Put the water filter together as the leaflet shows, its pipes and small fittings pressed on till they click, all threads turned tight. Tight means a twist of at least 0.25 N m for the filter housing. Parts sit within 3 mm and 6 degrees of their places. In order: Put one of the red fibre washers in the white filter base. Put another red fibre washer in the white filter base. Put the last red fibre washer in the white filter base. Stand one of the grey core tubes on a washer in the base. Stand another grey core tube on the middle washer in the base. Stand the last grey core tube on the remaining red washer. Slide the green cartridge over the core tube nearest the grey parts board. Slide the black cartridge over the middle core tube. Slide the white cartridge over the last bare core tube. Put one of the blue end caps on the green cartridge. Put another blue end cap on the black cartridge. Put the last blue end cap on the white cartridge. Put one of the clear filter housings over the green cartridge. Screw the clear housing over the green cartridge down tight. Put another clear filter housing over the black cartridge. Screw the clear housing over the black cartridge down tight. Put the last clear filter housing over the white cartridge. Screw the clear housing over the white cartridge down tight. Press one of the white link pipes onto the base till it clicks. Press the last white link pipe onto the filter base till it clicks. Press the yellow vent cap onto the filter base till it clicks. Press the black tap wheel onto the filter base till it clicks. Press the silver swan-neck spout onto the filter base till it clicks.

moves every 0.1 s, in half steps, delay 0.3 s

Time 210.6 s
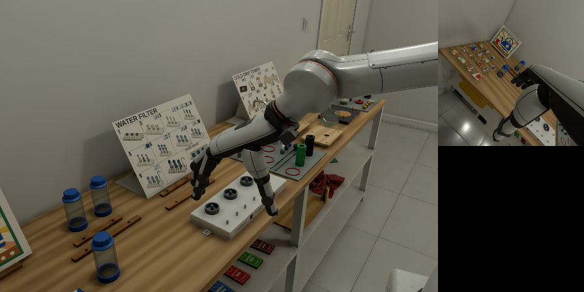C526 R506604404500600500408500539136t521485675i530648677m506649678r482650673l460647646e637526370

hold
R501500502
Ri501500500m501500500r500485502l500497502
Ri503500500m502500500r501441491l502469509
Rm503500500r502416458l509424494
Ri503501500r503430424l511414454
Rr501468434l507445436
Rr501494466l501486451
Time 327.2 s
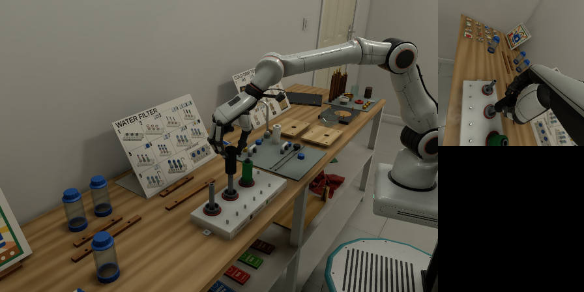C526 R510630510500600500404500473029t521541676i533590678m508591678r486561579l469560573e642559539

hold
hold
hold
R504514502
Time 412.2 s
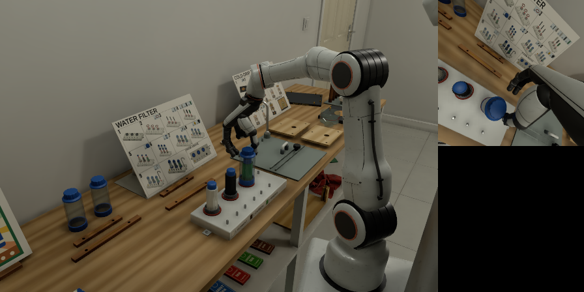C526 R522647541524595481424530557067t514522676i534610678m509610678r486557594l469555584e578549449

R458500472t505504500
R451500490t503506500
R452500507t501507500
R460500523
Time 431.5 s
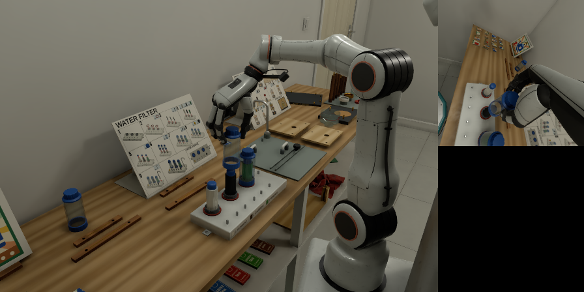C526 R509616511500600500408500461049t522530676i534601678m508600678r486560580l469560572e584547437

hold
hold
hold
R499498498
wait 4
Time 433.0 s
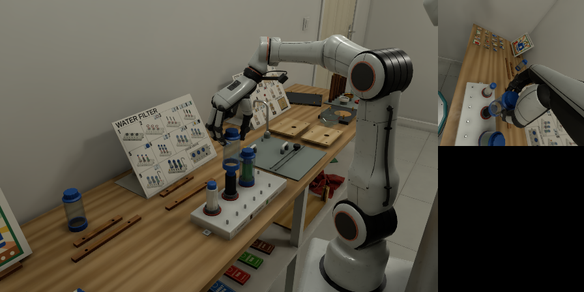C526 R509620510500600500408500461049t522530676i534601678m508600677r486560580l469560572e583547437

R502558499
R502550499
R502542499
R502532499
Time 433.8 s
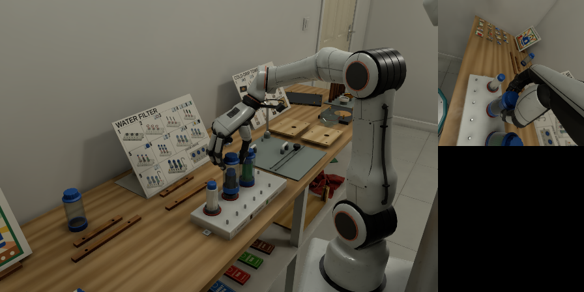C526 R509640510500600500408500461049t522531676i534601678m509600678r486562580l469560572e582548440

hold
hold
R502502499
R502506499
R502508499
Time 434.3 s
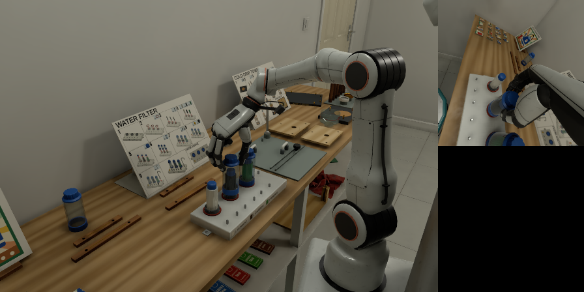C526 R508641510500600500408500461049t522531676i534601678m509600678r486562580l469560572e582548440

R502506499
R500506500
R500506500
hold
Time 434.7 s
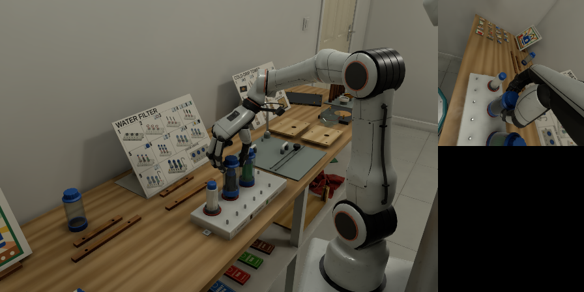C526 R509642510500600500408500461049t522531676i534601678m509600678r486562580l469560572e582548441

R502498499
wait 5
R502498499500502500500
R502500499500514500500
R502500499500526500500
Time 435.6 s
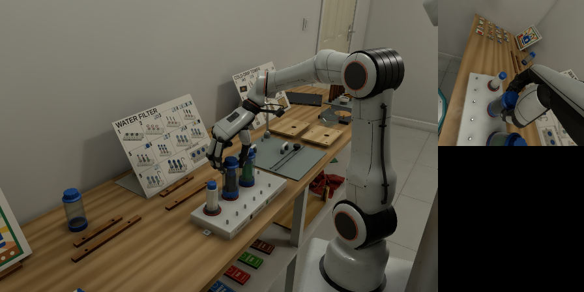C526 R508643510500600500408500461049t521531676i534601678m509601678r486562580l469560572e581548441

R502502496500532500500
R500500497500536500500
R502500499502536499500
R502500499503534500500
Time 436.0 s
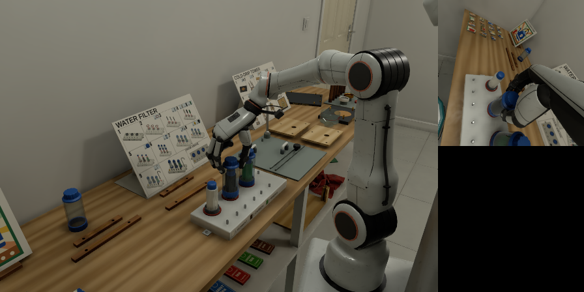C526 R508643510500600500404500473049t521531676i534601678m509601678r486562580l469560572e583547438

R502500496503534500500
R502500496500534500500
R500500497500536500500
R502500499501536502500t505527494m500487496
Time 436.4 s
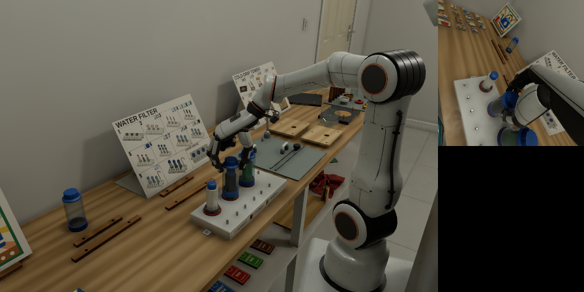C526 R508643510500600500400500503049t521531676i534601678m509601678r486562580l469560572e588547429

R500502497503534500500
R500502497502534499500
R500500497500534500500
R500500497500534500500
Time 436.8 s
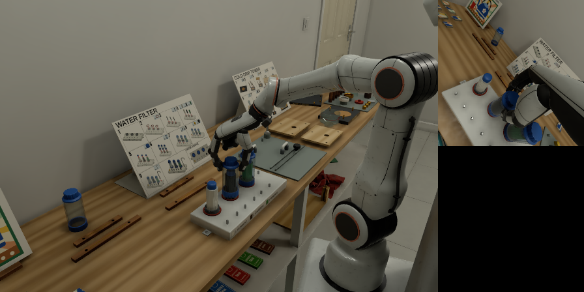C526 R508644510499600500403500526049t521531676i534601678m509601678r486562580l469560572e590547424

R499502496502534499500
R499502496502530499500
R499500496501520502500
hold
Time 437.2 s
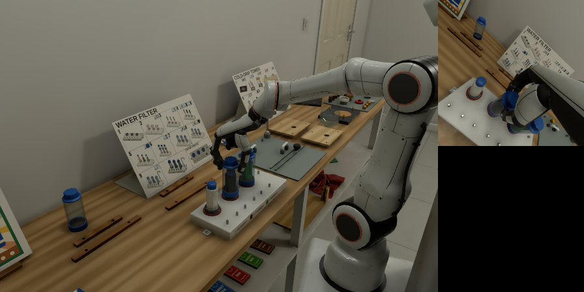C526 R508644510500600499413500550049t521531676i534601678m509601678r486562580l469560572e594547418

hold
R500498500
hold
hold
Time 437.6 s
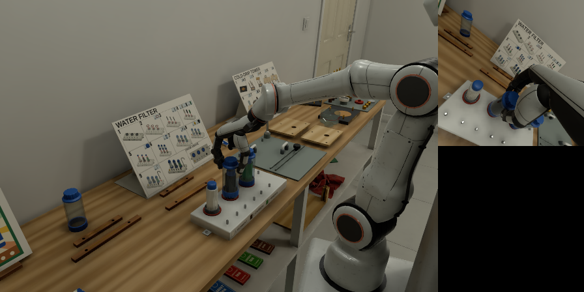C526 R509644510499600500420499560049t521531676i534601678m509601678r486562580l469560572e597548416

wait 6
R500500500t502514497i499493498m500493498
Rt500501500i500499500m500499500
Rt500499500i500501500m500501500
Rt500499500i500502500m500502500
Rt500499500i500502500m500502500
Rt500498500i500503500m500503500
Rt500493500i500507500m500508500r500497504l501497503
Rm500507500r500498504l500498504
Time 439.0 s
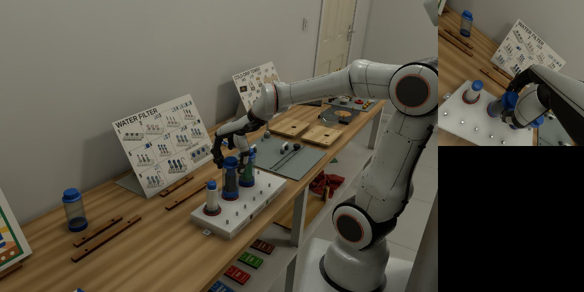C526 R508644510500600500420500560054t521528677i534603678m509603678r486562580l469560572e597548416

Rt500497500r500497509l501497508
Rr500499506l500499505
R485498497496500495500
R455496491489500486500r500500503l500500502
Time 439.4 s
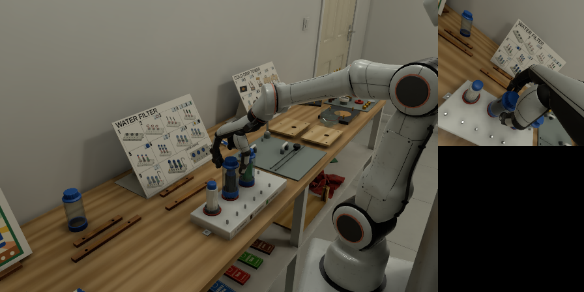C526 R508644510500600500420500560067t521522677i534610678m509610678r486559585l469557577e597548416

R438500495484500479500l501500502
R438508502483500478500r500500503l501500502
R445510517483500478500t500505500r500500503l501500502
R453510531484500479500t499506500l500500502
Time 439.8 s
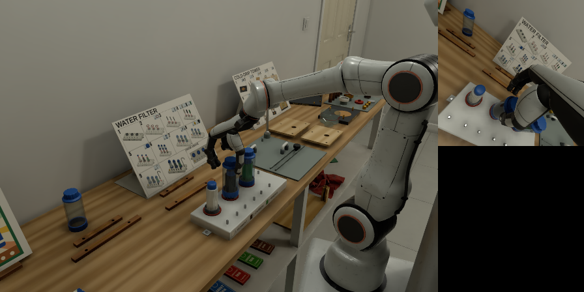C526 R501644509509599493421511560070t521519677i534610678m509611678r486558590l469556581e591547424

R469508544488498484500t498507500r500499502
R486504551t496506499l500499501
R508502552t494504499l501499501
R525502549t492501499
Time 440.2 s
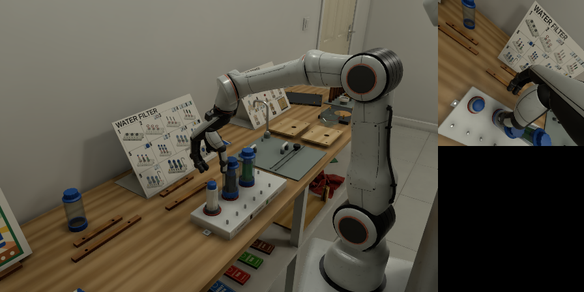C526 R493645512523596483424529558068t525521677i534610678m509611678r486558593l469556583e579547437

R541502537t492496500
R551500524t493493500
R556500504t495490501
R553500484t498488501
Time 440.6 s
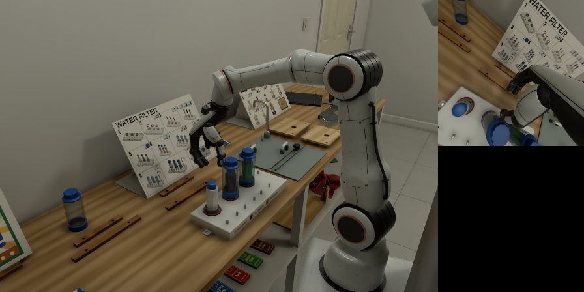C526 R494646522525595481424531557058t522531676i534610678m509611678r486557594l470555585e573549445

R544500469t502489501
R533500457t504491501
R516498449t506494501
R497498447t507497501
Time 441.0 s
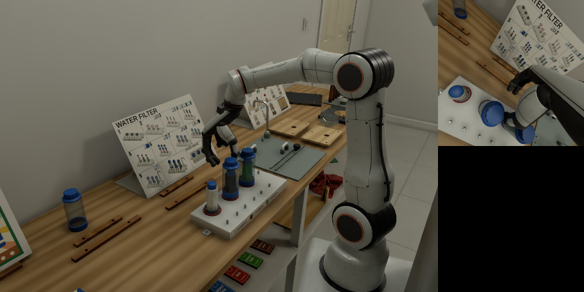C526 R504646523524595482424530557064t514525676i534610678m509611678r486557594l470555585e577548442

R479498453t507500501
R466500463t506503500
R457500477t504505500
R452500494t502506500
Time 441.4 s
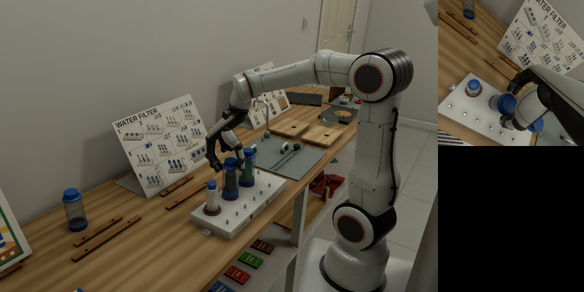C526 R506646513524595482424530557073t519516677i534610678m509611678r486557594l470555585e583547434

R454500513t501506500
R461500528t499506499
R472500539t497506499
R488500547t496505499
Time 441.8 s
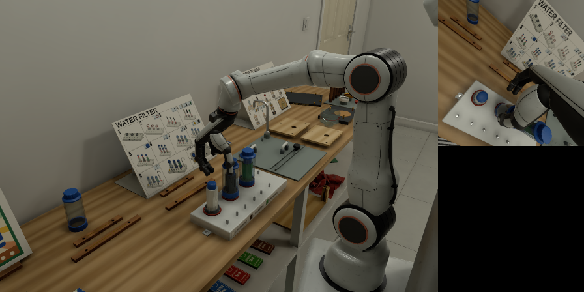C526 R497646509525595482424531557070t525519677i534610678m509611678r486557594l470555585e581547436

R506500551t494503500
R525500549t492501500
R542502538t491498500
R553502522t493494500
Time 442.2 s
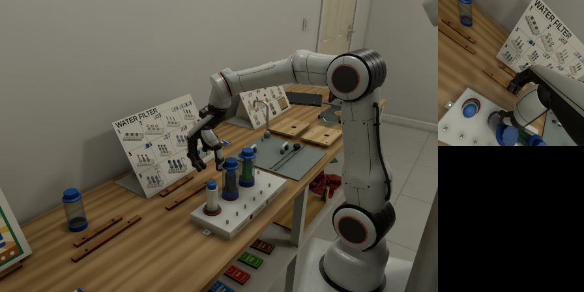C526 R491646517525595481424531557063t528526676i534610678m509611678r486557594l470555585e574549443

R557502502t495491500
R555502486500500500500t498489501
R547500469t502489501
R533500454t504490501
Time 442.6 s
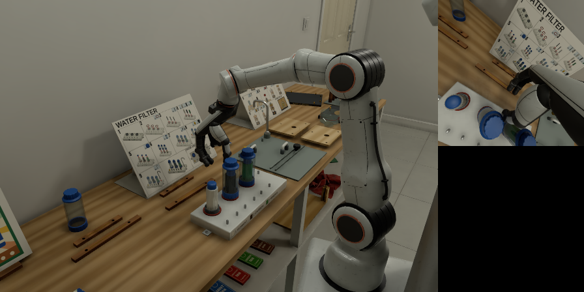C526 R499646525525595482424531557058t518531675i534610678m509611678r486557594l470555585e574549445

R517498447t506493501
R498498446t507496501
R480498452t507500501
R466500463t506503500
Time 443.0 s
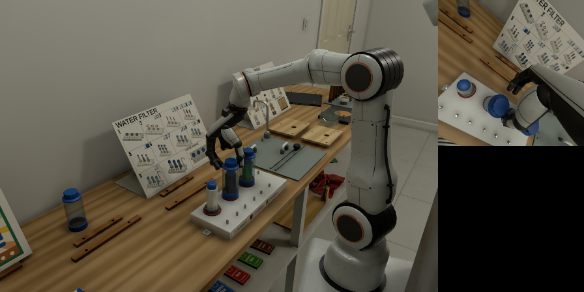C526 R507647518524595482424531557070t515519676i534610678m509611678r486557594l470555585e580548439

R457500477t504505500
R452500494t502506500
R455500510t500506500
R460500526t499506500
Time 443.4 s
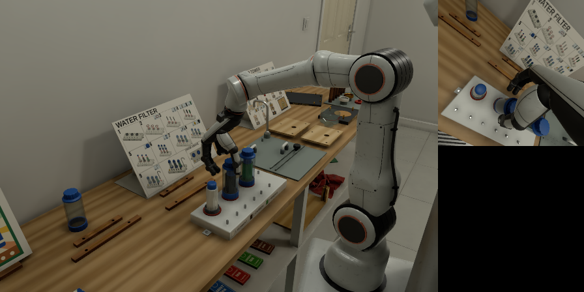C526 R502647509525595482424531557072t523517677i534610678m509611678r486557594l470555585e583547434

R473500541t498505499
R490500549t496505499
R508500549
R525500549t492500500
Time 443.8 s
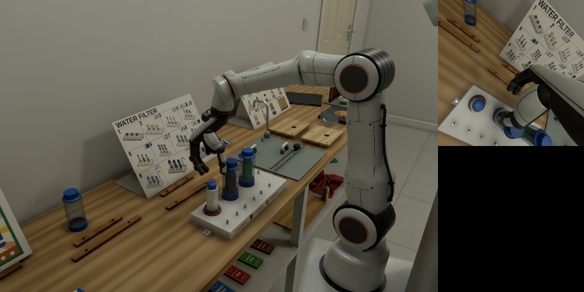C526 R492647512525595481424532557068t526522677i534610678m509611678r486557594l470555585e576548439

R530500535t492497500
R519500515t492493500
Rt495492501
Rt496491501
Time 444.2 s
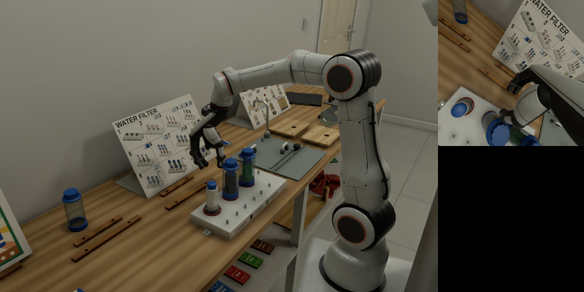C526 R494647523525595481424532557059t522530676i534610678m509611678r486557594l470555585e572550446

Rt498490501
Rt500489501
Rt501488501
R520500500t502487501
